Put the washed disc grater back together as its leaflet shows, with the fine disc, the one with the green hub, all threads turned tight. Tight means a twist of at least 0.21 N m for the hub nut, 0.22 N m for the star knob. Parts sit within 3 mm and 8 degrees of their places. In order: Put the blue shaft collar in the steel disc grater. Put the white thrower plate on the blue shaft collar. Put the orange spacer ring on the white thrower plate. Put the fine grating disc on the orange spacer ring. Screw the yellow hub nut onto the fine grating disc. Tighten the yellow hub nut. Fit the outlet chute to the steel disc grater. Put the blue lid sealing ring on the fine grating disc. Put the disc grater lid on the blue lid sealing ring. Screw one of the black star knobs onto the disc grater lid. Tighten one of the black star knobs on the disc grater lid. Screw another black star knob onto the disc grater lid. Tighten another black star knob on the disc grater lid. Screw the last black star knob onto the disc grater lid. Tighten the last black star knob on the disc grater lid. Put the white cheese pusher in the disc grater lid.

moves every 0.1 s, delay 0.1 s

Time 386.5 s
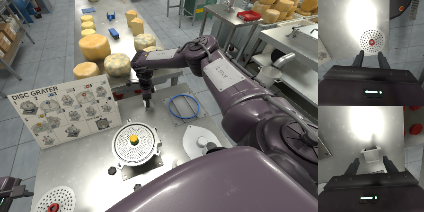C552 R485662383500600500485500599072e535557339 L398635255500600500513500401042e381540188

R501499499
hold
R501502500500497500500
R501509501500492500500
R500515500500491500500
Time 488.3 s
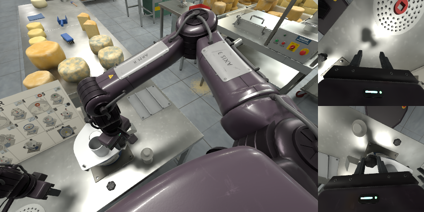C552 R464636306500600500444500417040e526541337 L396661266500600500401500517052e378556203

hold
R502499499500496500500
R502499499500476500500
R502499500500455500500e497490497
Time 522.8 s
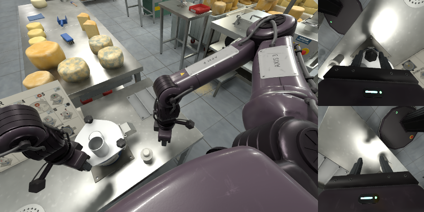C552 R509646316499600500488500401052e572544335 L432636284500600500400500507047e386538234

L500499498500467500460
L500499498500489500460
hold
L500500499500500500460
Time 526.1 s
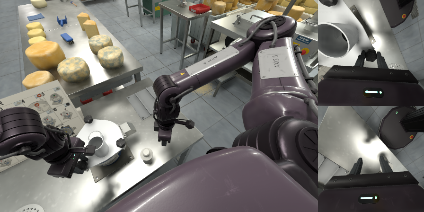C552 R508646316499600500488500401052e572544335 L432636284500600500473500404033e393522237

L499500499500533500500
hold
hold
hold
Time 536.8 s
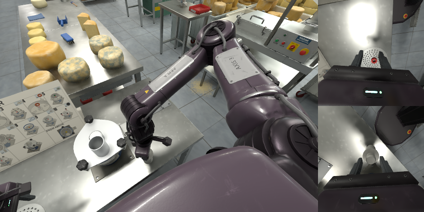C552 R489654303500600500488500401052e542551340 L394646253500600500536500407047e380546187

R501504500
hold
R501499499500500501460
R501499499500500500460
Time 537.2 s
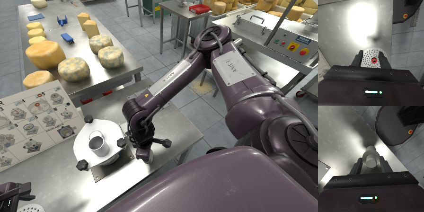C552 R489656303500600500488500401052e542551340 L394646253500600501536500407047e380546187

R501500500500500500460
R501500500
R502499499500500500460
R502499499500500500465
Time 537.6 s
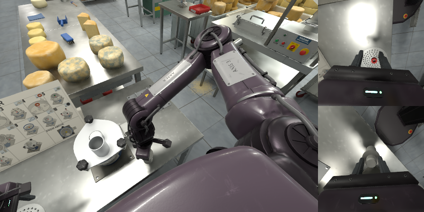C552 R489656303500600500488500401031e542551340 L394646253500600500536500407047e380546187

hold
hold
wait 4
R500485500e499489500
R498468500e503480499 Le499500502
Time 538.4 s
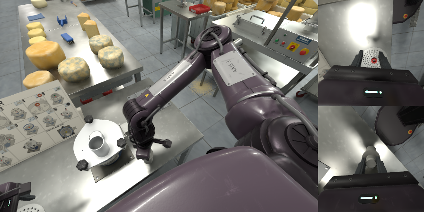C552 R489656303500600500488500401031e542550340 L394646253500600500536500407047e380545187

R495454499e503473498
R495445498e504467496
R493440499e503455492
R492441499e502449487
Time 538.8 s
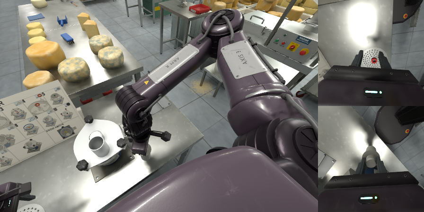C552 R486635302500600500488500401031e544534338 L394646253500600501536500407047e380546187

R490441499e504451484
R488441498e504455481
R481444498e497459480
R473449498e488461477
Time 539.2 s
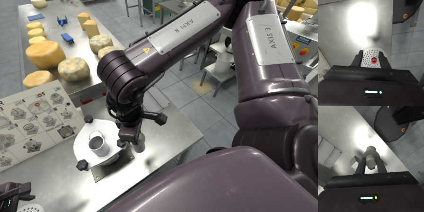C552 R481609302500600500488500401031e545514330 L394645253500600500536500407047e380546187

R463456497e477466475
R455464496e467476477
R449479496e457489481
R447492496e452498483
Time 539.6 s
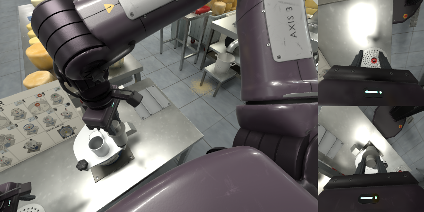C552 R463592301500600500488500401031e531503320 L394646253500600500536500407047e380546187

R457499497e459502485
R470500498
R486500499
R498499500
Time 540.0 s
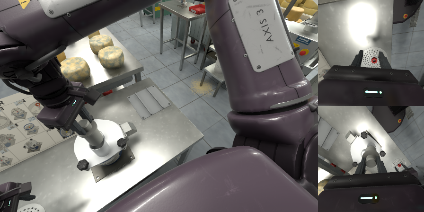C552 R446591300501600500488500401031e519504315 L395646253500600500536500407047e381546187

hold
hold
hold
hold
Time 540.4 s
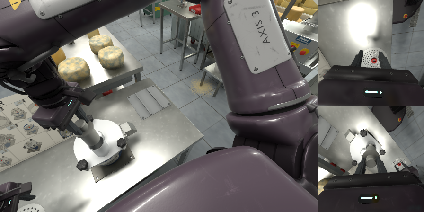C552 R445591300500600500488500401031e518504315 L394645253500600501536500407047e380546187

hold
hold
hold
hold
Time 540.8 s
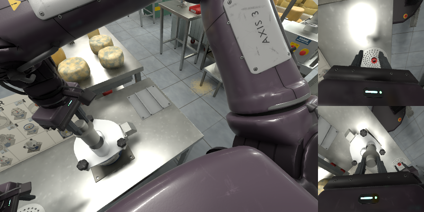C552 R446591300500600500488500401031e518504315 L395646253500600501536500407047e381546187

hold
hold
R502499500
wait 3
R503510499
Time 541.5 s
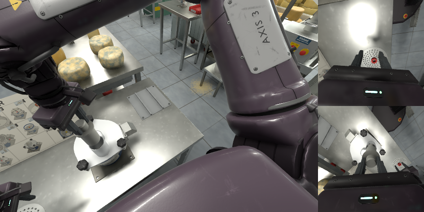C552 R446591300500600500488500401031e518504315 L394646253500600500536500407047e381546187

R503521499
R502527500
R502527500
R502528499e491512504
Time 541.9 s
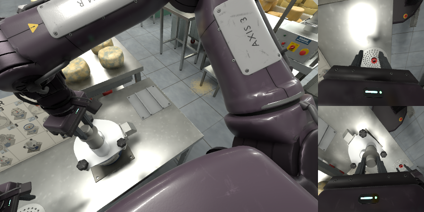C552 R446602300500600500488500401031e516509319 L394646253500600500536500407047e381546187

R502527499
R502525499501500501500
R502522500
R502516500500500500500
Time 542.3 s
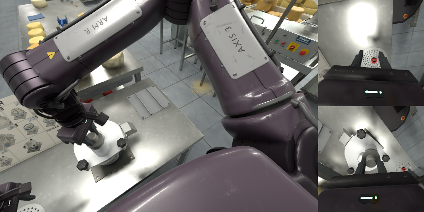C552 R446614300499600501488501401031e513514321 L395646253500600501536500407047e381546187

R501510500
R502505500
hold
R502500500
hold
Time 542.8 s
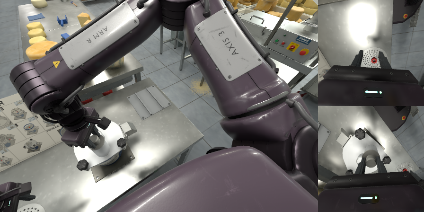C552 R446616300500600500488500401031e512516321 L394646253500600501536500407047e381546187

R502501500500500500515
hold
hold
hold
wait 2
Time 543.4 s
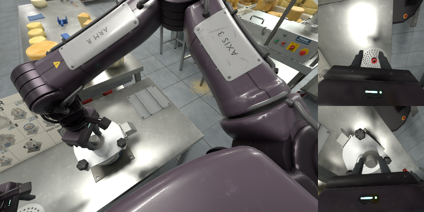C552 R446617300500600500488500401046e512516321 L394646253500600500536500407047e381546187

hold
hold
R503484500
R508471503e513484497
R523471511e527482503
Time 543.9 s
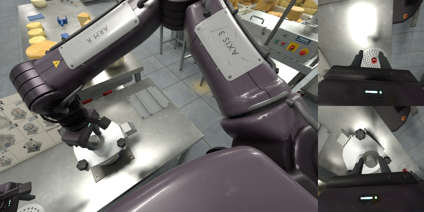C552 R446614300500600500488500401046e513515321 L395646253500600500536500407047e381546187

R539480518e539488511
R549494524e546495515
R552506527
R551513527
